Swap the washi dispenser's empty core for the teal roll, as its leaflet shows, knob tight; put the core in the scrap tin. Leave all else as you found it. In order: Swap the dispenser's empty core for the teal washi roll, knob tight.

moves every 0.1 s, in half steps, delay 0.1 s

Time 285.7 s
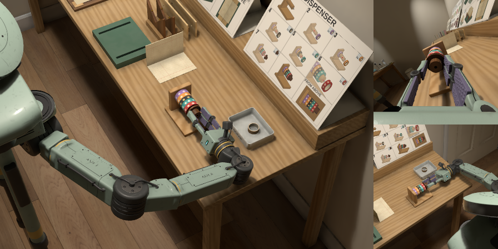C550 R509875574450500586582533547037e463852479

R500502500554500405500
R500502500554500405500e490558500
R500500500550500412481
R500500500532500445500
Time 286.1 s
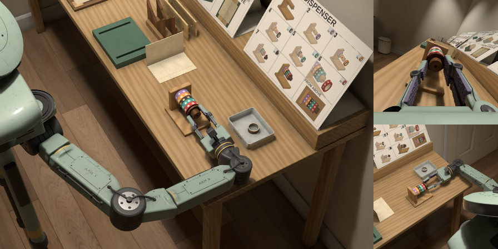C550 R509875574450500586577454545037e461864478

R500500500506500491500
R500498500477500542500e505470497
R500500500455500579500
R500500500444500595500e511438498
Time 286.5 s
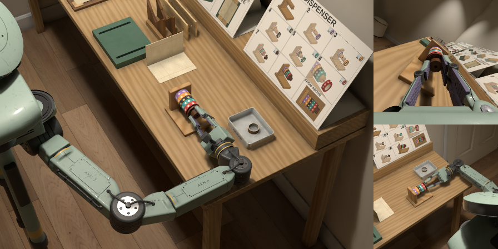C550 R509875573450500587571443541026e460866479

R500500500443500599500
R500500500444500597490e513436507
R500500500444498597500
R500500500444498597500
